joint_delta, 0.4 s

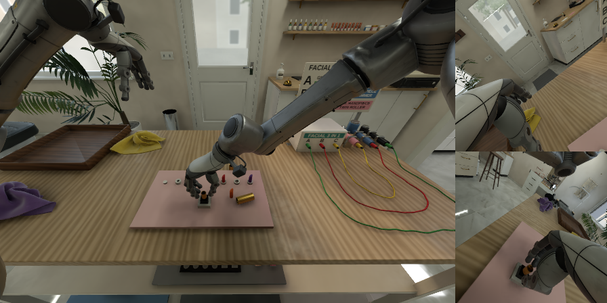R joints 125 38 -127 117 -1 10 108, 449 94 66, 0 0 -100, -1 100 0, 25, tips 15 30 134, 25 71 136, 6 71 136, -11 68 131. L joints 79 68 -28 113 79 -108 55, 608 293 330, 0 0 -100, -100 0 0, 104, tips 9 10 133, 25 -112 135, 7 -113 135, -11 -113 131. Torso joints 585. Camera 143 5 450, 81 4 -59, 5 -100 0

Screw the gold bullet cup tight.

R396435609269383938199501t500500500i500500500m500500500r500504500 L500501501500501500500500
